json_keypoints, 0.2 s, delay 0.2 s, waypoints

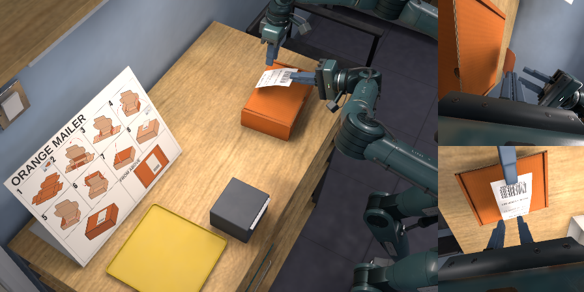R 616 -181 169, 1 16 -99, 11 98 16, 26. L 538 -151 147, 95 -10 -29, 29 -3 96, 0. Base. Camera 429 838 1143, 19 -56 -81, -95 -32 0
{"right": {"points": [615.2, -199.6, 287.9, 613.4, -203.5, 165.8, 618.4, -158.3, 172.9]}, "left": {"points": [423.5, -138.9, 181.8, 540.5, -150.9, 156.1, 534.7, -150.3, 137.0]}, "base": [0.0, 0.0, 0.000]}

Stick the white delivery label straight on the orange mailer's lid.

{"right": {"points": [615.9, -175.1, 268.4, 612.7, -190.5, 147.2, 617.7, -144.8, 150.0]}, "left": {"points": [414.5, -137.5, 165.9, 531.5, -149.7, 140.1, 525.5, -149.0, 120.6]}}
